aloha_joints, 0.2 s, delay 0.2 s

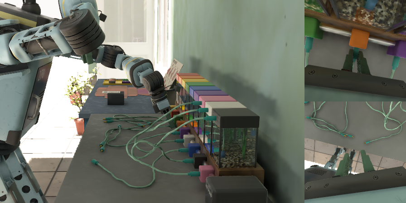R joints 116 40 -60 140 110 -103 77, 279 -137 1175, 19 10 -98, 44 -90 -1, 30. L joints 96 22 -99 78 59 -65 67, 608 112 876, 40 1 -92, 1 -100 -1, 12. Torso joints 476. Base. Camera 419 -1527 1294, 6 98 -19, 100 -6 1
[1.670, 0.377, -1.728, 1.369, 1.038, -1.130, 1.168, 0.11, 2.033, 0.695, -1.054, 2.435, 1.928, -1.803, 1.346, 0.27, 0.476, 0.000, 0.000, 0.000]

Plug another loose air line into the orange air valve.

[1.665, 0.380, -1.722, 1.365, 1.013, -1.110, 1.175, 0.00, 2.027, 0.698, -1.057, 2.431, 1.922, -1.803, 1.337, 0.27, 0.476, 0.001, 0.000, -0.001]
